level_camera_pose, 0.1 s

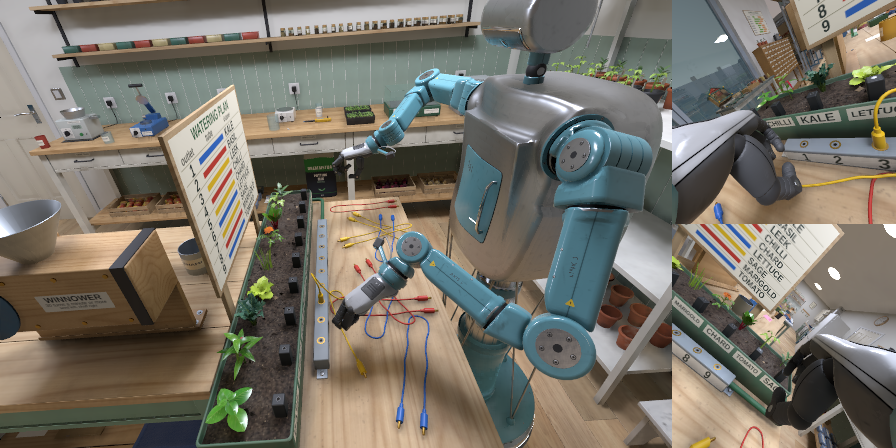R -2 477 1050, -36 93 -1, -93 -36 -3, 12, tips 17 28 106, 18 66 108, 6 44 74. L -10 574 485, -33 94 7, 71 20 68, 10, tips 17 -29 106, 17 -65 108, 6 -43 74. Base. Camera 652, -4 54 84, 100 7 0
R500619512464593499407464497012t500500500i500500500m500500500 L498643371467594507571520568010t500500500i500500500m500500500 B500500500

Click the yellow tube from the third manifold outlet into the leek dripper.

Rt500499501 L500646364488599493583514554010
